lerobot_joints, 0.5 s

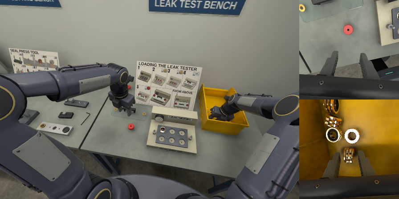R joints 11 43 -8 85 0 43 -14, 551 -300 31, 13 20 -97, -5 -98 -21, 35. L joints -11 12 1 107 -22 67 1, 402 198 207, 0 0 -100, -35 -94 0, 44. Torso joints 539. Base. Camera 51 13 702, 67 12 -73, 17 -99 0
{"right_j1.pos": 10.6, "right_j2.pos": 43.1, "right_j3.pos": -8.2, "right_j4.pos": 84.7, "right_j5.pos": -0.4, "right_j6.pos": 42.6, "right_j7.pos": -13.8, "right_grip.pos": 32, "left_j1.pos": -10.9, "left_j2.pos": 12.5, "left_j3.pos": 0.8, "left_j4.pos": 106.6, "left_j5.pos": -21.9, "left_j6.pos": 66.6, "left_j7.pos": 1.1, "left_grip.pos": 40, "t1.pos": 538.7, "forward.pos": 0.0, "left.pos": 0.0, "turn_left.pos": 0.0}

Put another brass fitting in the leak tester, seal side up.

{"right_j1.pos": 10.7, "right_j2.pos": 43.7, "right_j3.pos": -8.1, "right_j4.pos": 84.6, "right_j5.pos": -0.3, "right_j6.pos": 42.1, "right_j7.pos": -13.8, "right_grip.pos": 0, "left_j1.pos": -10.9, "left_j2.pos": 12.5, "left_j3.pos": 0.8, "left_j4.pos": 106.6, "left_j5.pos": -21.9, "left_j6.pos": 66.6, "left_j7.pos": 1.1, "left_grip.pos": 40, "t1.pos": 538.7, "forward.pos": 0.0, "left.pos": 0.0, "turn_left.pos": 0.0}
